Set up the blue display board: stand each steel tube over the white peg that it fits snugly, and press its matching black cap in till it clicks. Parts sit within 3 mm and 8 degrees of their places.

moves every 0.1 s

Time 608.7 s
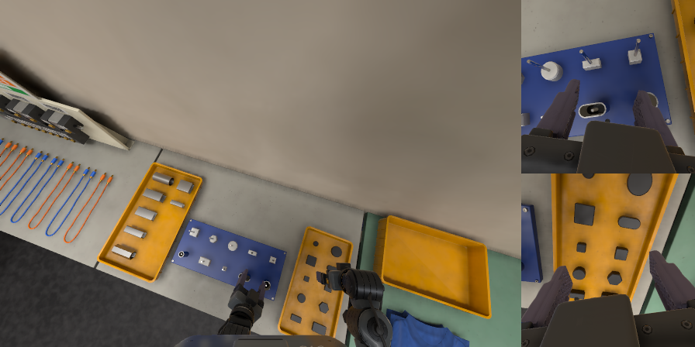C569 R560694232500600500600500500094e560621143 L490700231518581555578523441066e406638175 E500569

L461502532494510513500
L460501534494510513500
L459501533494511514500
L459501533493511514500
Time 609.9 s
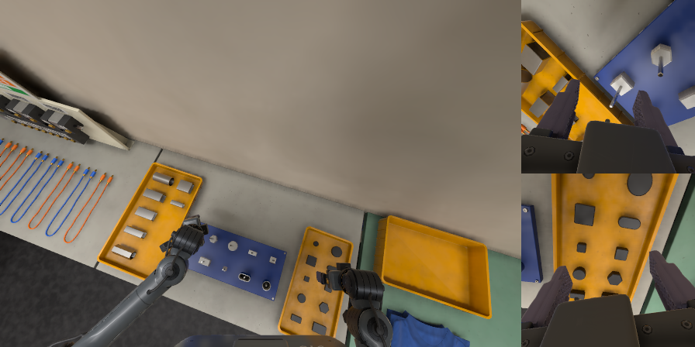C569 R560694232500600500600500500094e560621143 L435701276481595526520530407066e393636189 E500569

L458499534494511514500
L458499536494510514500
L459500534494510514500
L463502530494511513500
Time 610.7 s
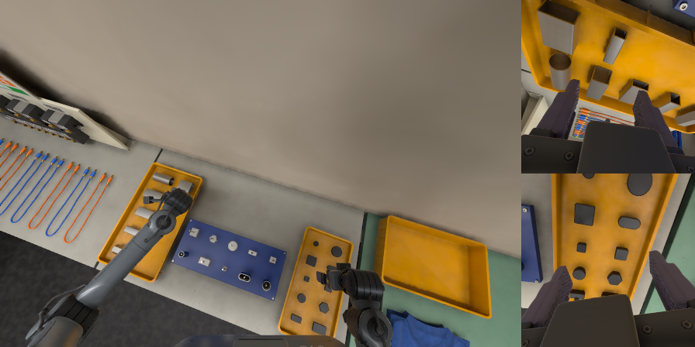C569 R560694232500600500600500500094e560621143 L404708301450584519478509403066e389635215 E500569

L491521506495508510500
L495513502497506508500
L498506500498504504500
hold
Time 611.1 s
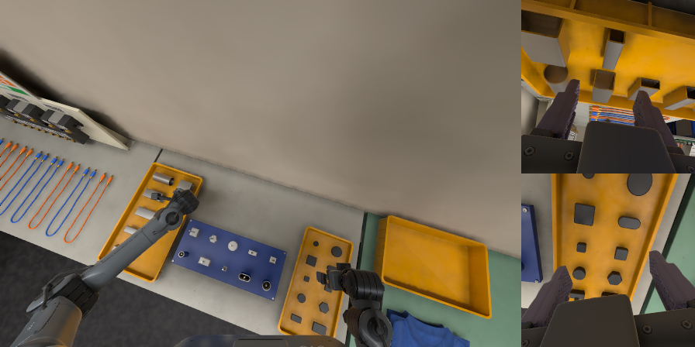C569 R560694232500600500600500500094e560621143 L401715303442579520468500405066e387632224 E500569

hold
hold
L501510501500500500468
L500520502
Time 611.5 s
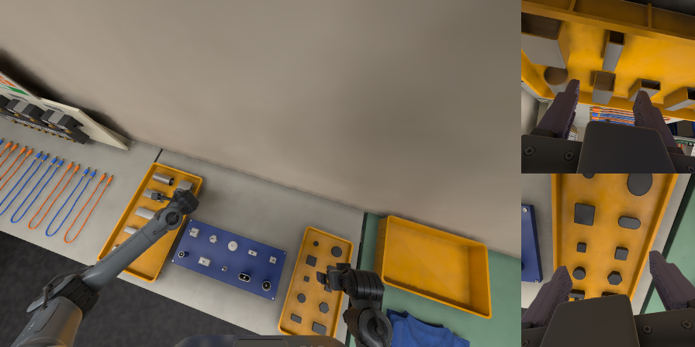C569 R560694232500600500600500500094e560621143 L401716303442579520468500405066e388633225 E500569

L500526502
L501527501
L500521500
L500513500
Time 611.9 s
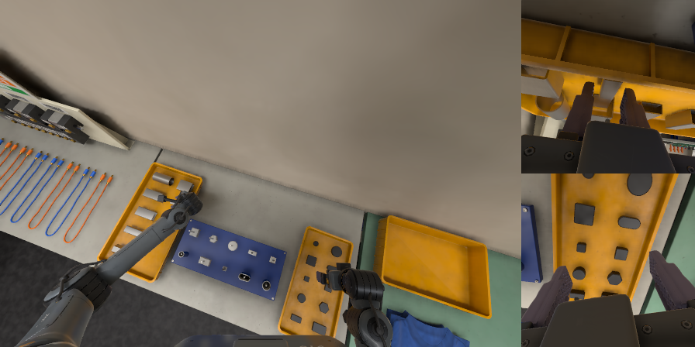C569 R560693232500600500600500500094e560621143 L402727303442579520468500405034e393635228 E500569

L500506499
hold
hold
L500500500500499500466
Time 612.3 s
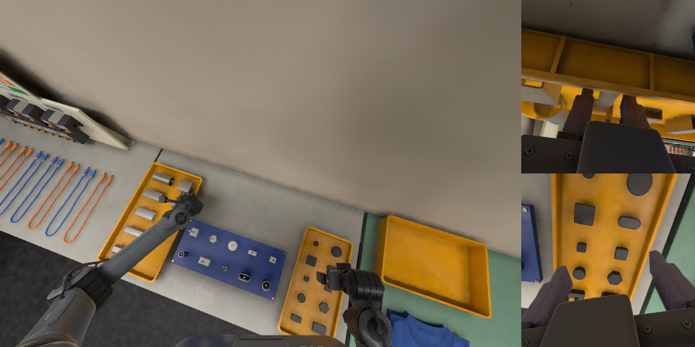C569 R560694232500600500600500500094e560621143 L402729303442579520468500405034e394635228 E500569

hold
hold
hold
hold
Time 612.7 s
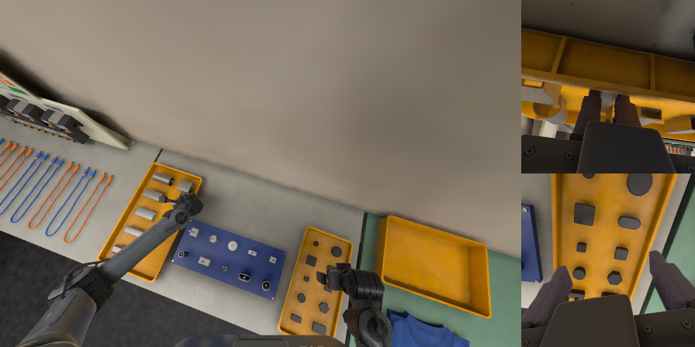C569 R560694232500600500600500500094e560621143 L402729303442579519468500405019e394635228 E500569

hold
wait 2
L500494500501499499500
L501486500503498498500
L502474499506495494500
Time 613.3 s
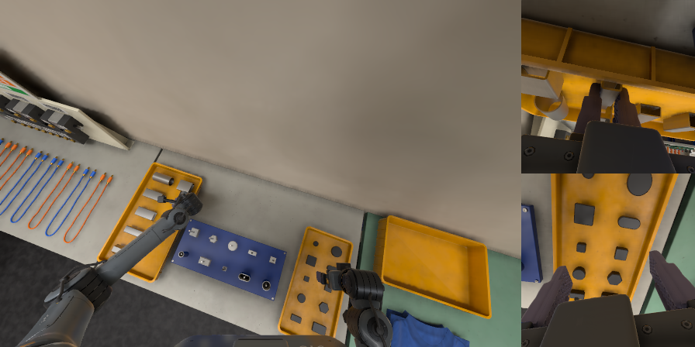C569 R560693232500600500600500500094e560621143 L402726303443579520470503405019e392635227 E500569

L503464498510492490500
L505459495511491489500
L508457493511491489500
L511459490511491488500
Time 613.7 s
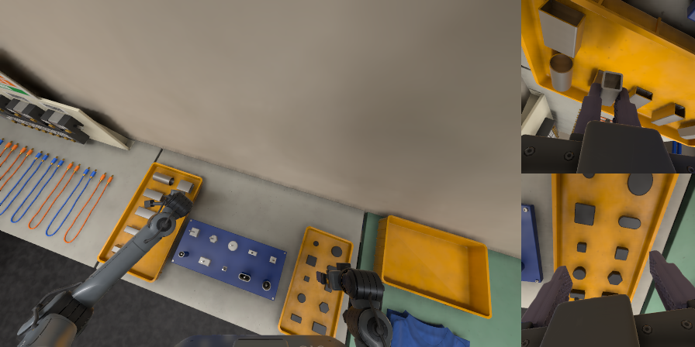C569 R560694232500600500600500500094e560621143 L405708301453584527484522404019e386633213 E500569

L513465487510491488500
L515477483510491488500
L518488480510491487500e506500465
L520495477510491486500
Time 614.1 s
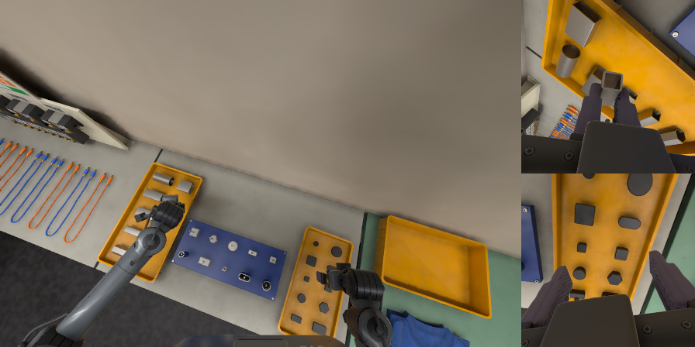C569 R560694232500600500600500500094e560621143 L411697294466588535503538407019e387633197 E500569

L523500473510491486500
L524500471509492486500
L526500469509493486500
L530501465508492486500
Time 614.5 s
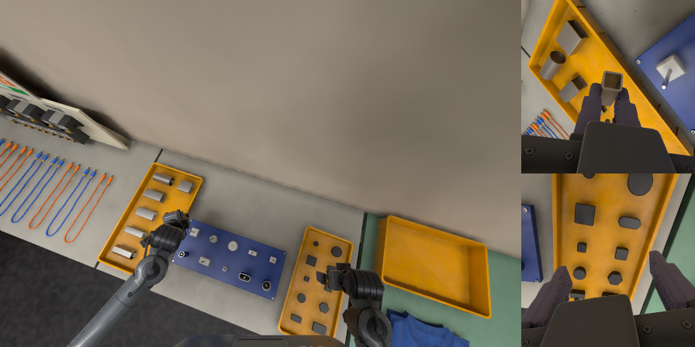C569 R560694232500600500600500500094e560621143 L422697281481588544524548415019e388630182 E500569

L531500461508492486500
L532499460508492485500
L533500459507492485500
L532500461507492485500
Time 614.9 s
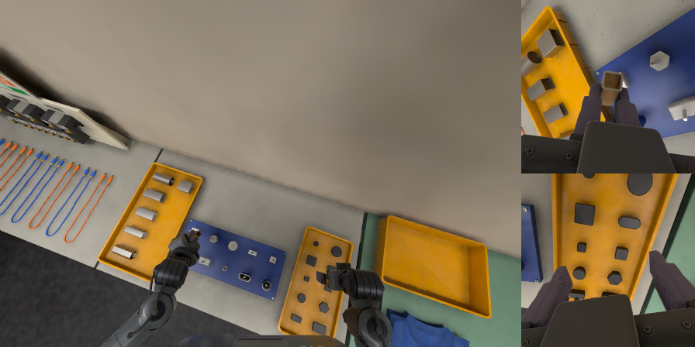C569 R560694232500600500600500500094e560621143 L436697263494585552545549425019e389624168 E500569

L530499464507492484500
L527499467506492484500
L525499470505492484500
L523499473505492484500
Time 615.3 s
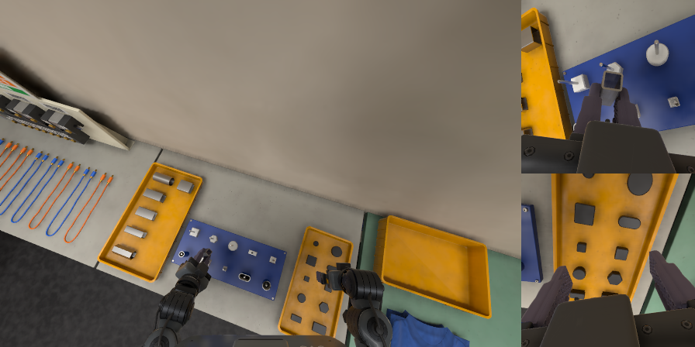C569 R560694232500600500600500500094e560621143 L448697249507580560566542437019e391616157 E500569

L521499475505492484500
L518499479505492484500
L516500482504491484500e499493494
L513503485503491485500e495498501
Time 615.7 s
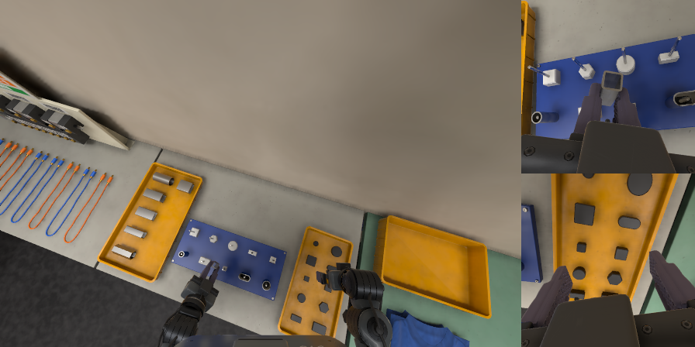C569 R560694232500600500600500500094e560621143 L457696239517572567582527450019e391611152 E500569

L511506488503491485500e498500502
L508514492503491484500e504503500
L506521494502491485500
L503518497501492487500
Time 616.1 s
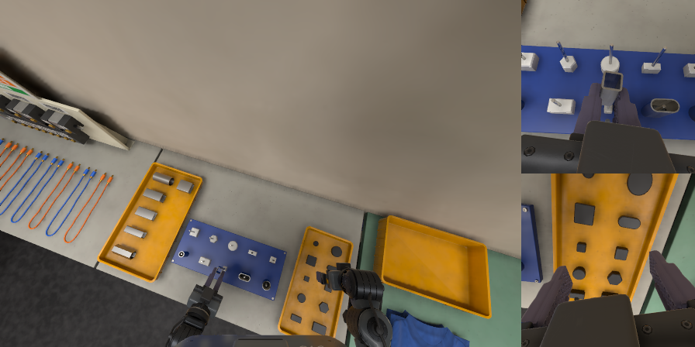C569 R560694232500600500600500500094e560621143 L461702235523564573592509463019e393613152 E500569

L501512499501494490500
L500506500500497495500
hold
hold
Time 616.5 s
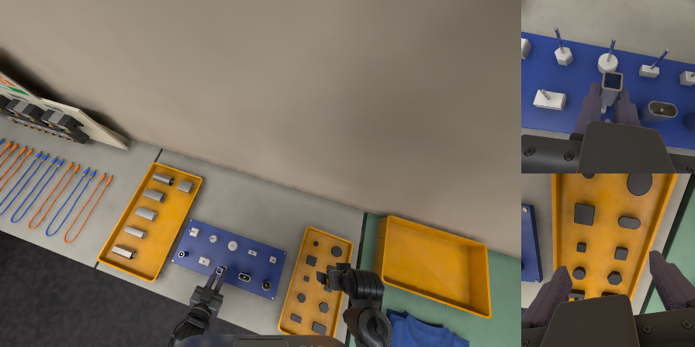C569 R560694232500600500600500500094e560621143 L461705234525562575595500468019e395614152 E500569

hold
L500506499
L500513499
L500518500
